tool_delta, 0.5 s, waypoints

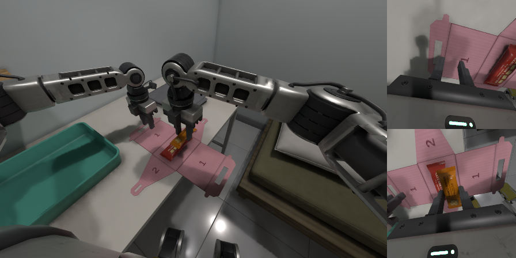R -32 331 300, 0 100 -1, 82 0 -57, 35. L -191 385 405, 0 100 0, 81 0 -58, 33. Base. Head 11 46. Camera 432, 0 72 70, 100 0 0

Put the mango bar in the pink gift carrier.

R496466554500501501495 L501444505501500500490 B499500500
